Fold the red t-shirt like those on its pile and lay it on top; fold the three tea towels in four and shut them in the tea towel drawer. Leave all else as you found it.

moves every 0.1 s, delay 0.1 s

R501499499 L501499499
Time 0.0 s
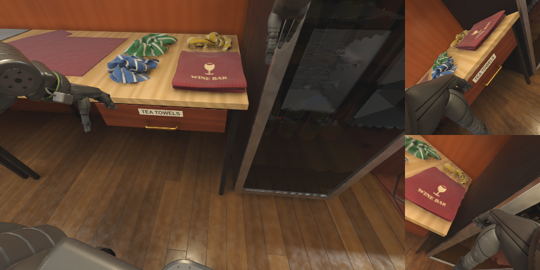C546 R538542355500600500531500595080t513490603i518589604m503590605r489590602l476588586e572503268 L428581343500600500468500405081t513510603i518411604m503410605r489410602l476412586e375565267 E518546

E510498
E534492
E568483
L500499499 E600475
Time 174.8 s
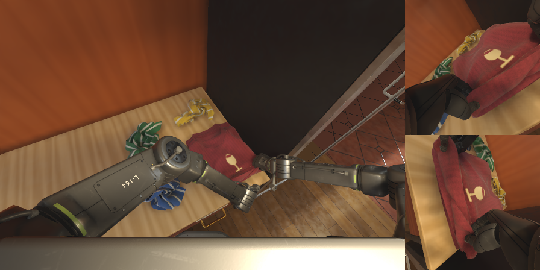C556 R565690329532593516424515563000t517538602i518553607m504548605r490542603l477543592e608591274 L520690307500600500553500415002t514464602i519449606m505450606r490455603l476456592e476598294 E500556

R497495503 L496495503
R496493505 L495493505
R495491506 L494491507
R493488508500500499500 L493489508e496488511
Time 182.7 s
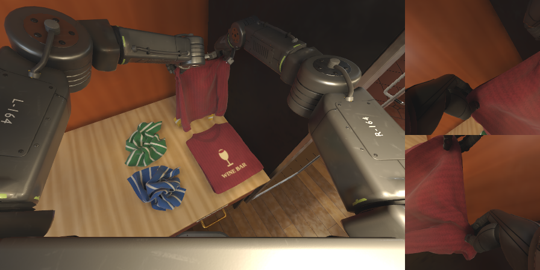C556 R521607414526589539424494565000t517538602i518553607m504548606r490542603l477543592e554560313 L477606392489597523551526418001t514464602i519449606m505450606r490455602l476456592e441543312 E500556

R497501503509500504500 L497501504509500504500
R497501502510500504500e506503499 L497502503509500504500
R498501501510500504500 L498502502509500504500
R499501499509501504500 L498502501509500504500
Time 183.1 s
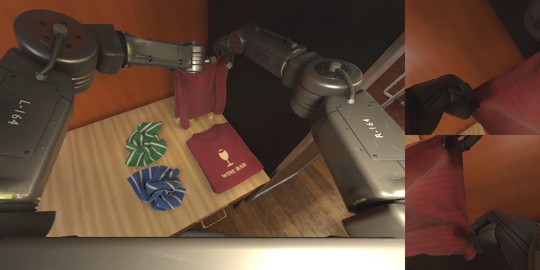C556 R520607416522585547425484564000t517538602i518553607m504549606r490542603l477543592e557562313 L476607394484593532549536421001t514464602i519449606m505450606r490455602l476456592e443544313 E500556

R500502498509500505500 L498502500509500504500
R500504497507500504500 L499504499508500504500e503514502
R500507496506500503500 L499506498506499503500e502516502
R500512496 L500512498504499502500t505466477
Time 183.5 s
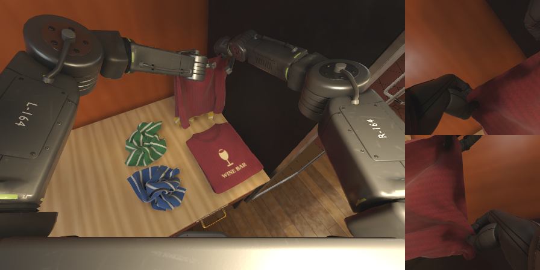C556 R520608417518582555426475562000t517539602i518553607m504549606r490542603l477543592e560562313 L475608395480589541547545424001t514463602i519449606m505450606r490455602l476456592e443546313 E500556

R499518495 L499518498
R500523495 L500523497
R500524494 L500524497
R501520494499500499500 L500520496499500499500i497527487
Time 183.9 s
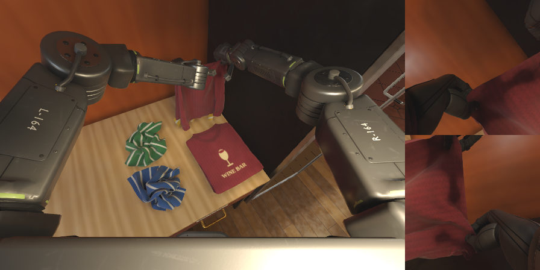C556 R520614417517581557426473561000t517539602i518553607m504549606r490542603l477543592e560565312 L475614395479588543547547426001t514463602i519449606m505450606r490455602l476456592e444551313 E500556

R501515494497500498500 L500515496497500498500
R501511493495500498500 L501511495495500498500
R501509491494500497500 L501510494494500497500t505466476
R502509490494500497500 L502509492494500497500
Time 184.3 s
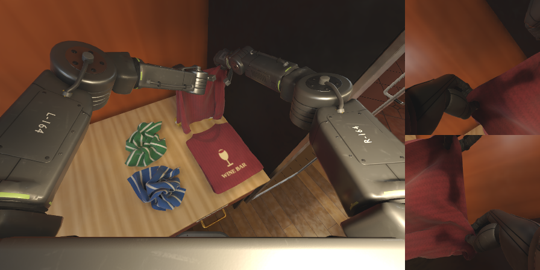C556 R520620416518582554425476562000t517539602i518553607m504549606r490542603l477543592e558569312 L476620394480590539548544424001t514463602i519449606m505450606r490455602l476456592e445555314 E500556

R503508489494500497500 L503508491494500497500
R504507488494500497500 L504507490494500497500
R505506487494500497500 L504507489494500497500
R505505486494500497500 L504506488494500497500e500500500
